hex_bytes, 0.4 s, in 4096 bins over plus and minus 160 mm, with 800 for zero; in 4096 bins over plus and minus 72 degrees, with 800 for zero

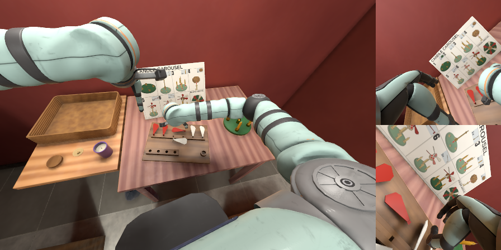R 23 524 406, 34 94 -4, 11 0 99, 10, tips 14 22 90, 15 53 91, 5 37 62. L -143 270 306, 0 100 0, 35 0 -94, 81, tips 13 10 103, 18 -89 104, 3 -90 105. Camera 605, 3 80 60, 100 -4 0

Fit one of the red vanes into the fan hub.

98678A9378677758D9E8480A8118088018158108008008007FA800800800800800000800800800800800800800800800
